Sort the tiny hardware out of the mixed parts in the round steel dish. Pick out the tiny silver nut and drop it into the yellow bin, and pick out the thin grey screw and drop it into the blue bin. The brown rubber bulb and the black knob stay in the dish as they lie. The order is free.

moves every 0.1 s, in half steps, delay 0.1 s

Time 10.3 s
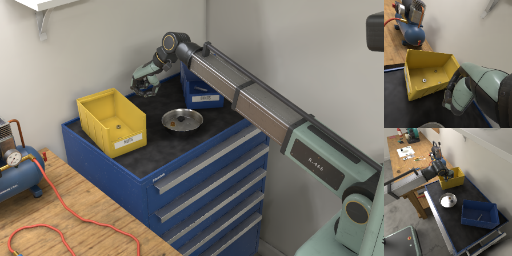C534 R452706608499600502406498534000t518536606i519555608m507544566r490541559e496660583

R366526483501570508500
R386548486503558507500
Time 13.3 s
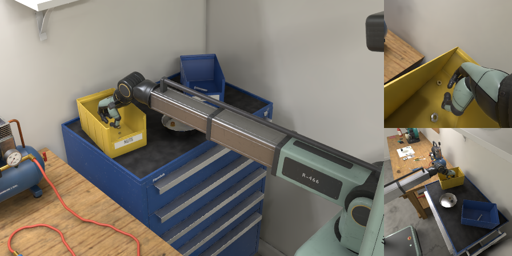C534 R425728605496600504427494568005t518532607i518561608m507543571r490540563e470681572

R531386507500502500500
R551394509502516499500r500500501
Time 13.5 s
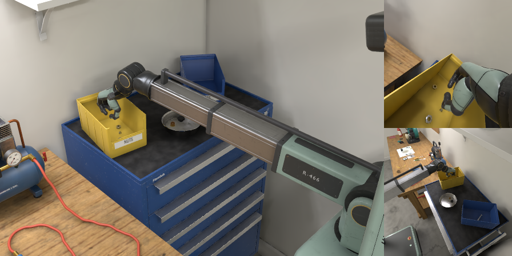C534 R427719605496600504427494568005t518532607i518561608m506543573r490540565e472673572

R568412513504534498500m500500501
R589436516503552497500r500500501
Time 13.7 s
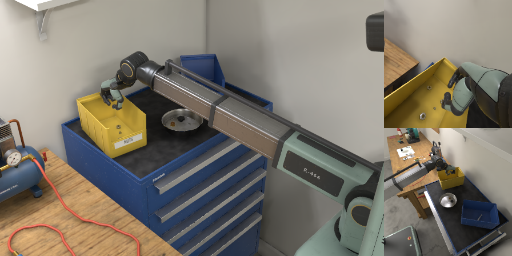C534 R432711606496600505432494573005t518532607i518561608m506543573r490540565e475666571

R604458518505564496500
R621474522505572496500
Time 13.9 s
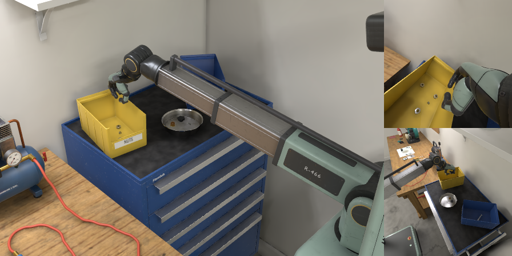C534 R440707607498600506445494583005t518532607i518561608m506543574r490540566e479662568

R633488524507574495500
R640494525506576493500
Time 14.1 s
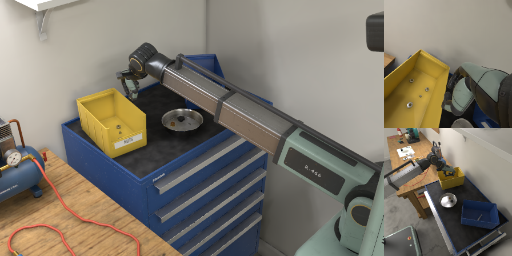C534 R451706609500600508463493593005t518532607i518561608m506543574r490540566e483662566

R642498526505576491500
R641500527503576492500
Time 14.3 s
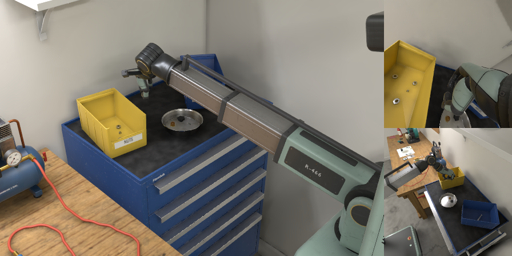C534 R462705611504600509484492598005t518532607i518561608m506543574r490540566e488662565

R639504528503576492500
R627516526503576492500
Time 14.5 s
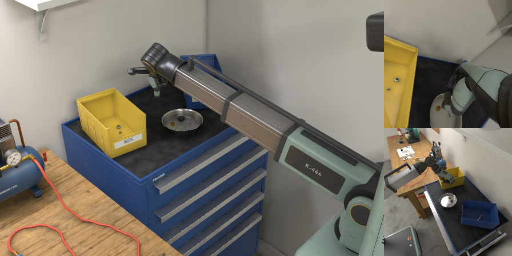C534 R474705614507599508505492600005t518532607i518561608m506543574r490540566e492662566

R615528522503574490500
R594546520501560491500
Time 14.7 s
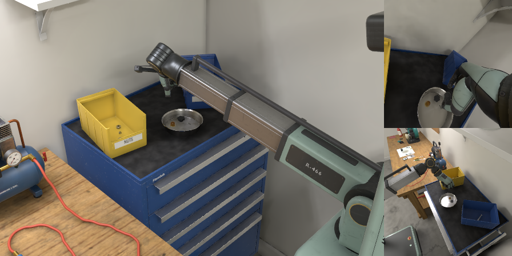C534 R484707615510599507525491596005t518532607i518561608m506543574r490540566e494664568

R578560518500544494500
R557572513500524496500
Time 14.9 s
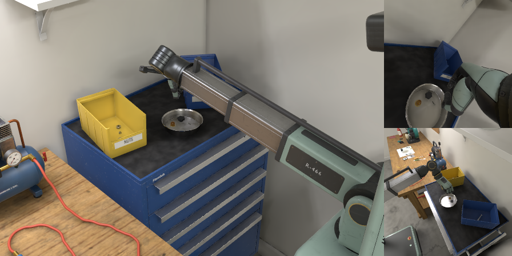C534 R491712617513599505539490591005t518532607i518561608m506543574r490540566e495668571

R541580509
R526584505499504498500
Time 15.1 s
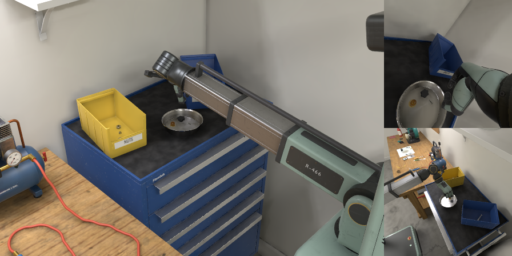C534 R495718618514599505543489590005t518532607i518561608m506543574r490540566e497673572

R514584503
R507572501
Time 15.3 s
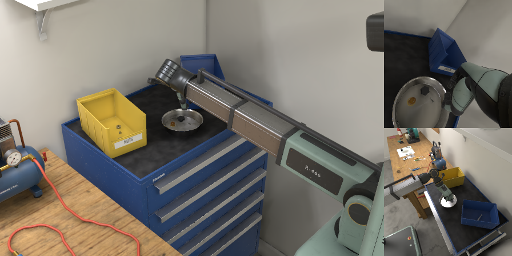C534 R497725618514599504544490589005t518532607i518561608m506543574r490540566e499679572

R503554501
R502530499
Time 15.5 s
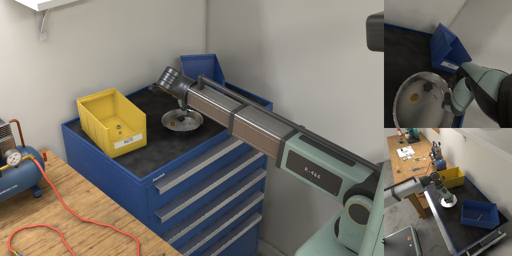C534 R497730618514599504544490589005t518532607i518561608m506543574r490540566e499684572

R500514500
R500504500
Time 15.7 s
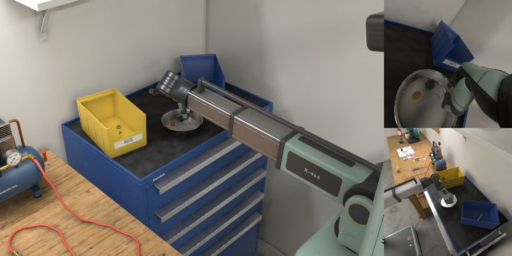C534 R497732618515599504544490589005t518532607i518561608m506543574r490540566e499686572

hold
hold
R498506501
